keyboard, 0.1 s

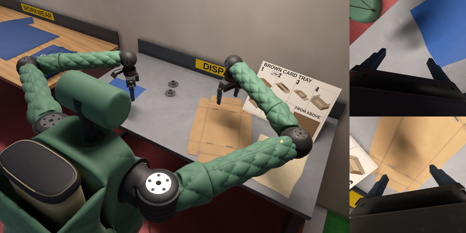R 297 900 1193, 0 100 0, -83 0 -56, 110. L -220 917 1256, 0 100 0, -21 0 98, 110. Base. Camera 1054, 1 65 76, 100 -2 0

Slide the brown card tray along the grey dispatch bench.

R> d3 f3 s5 q3 L> d8 f1 e2
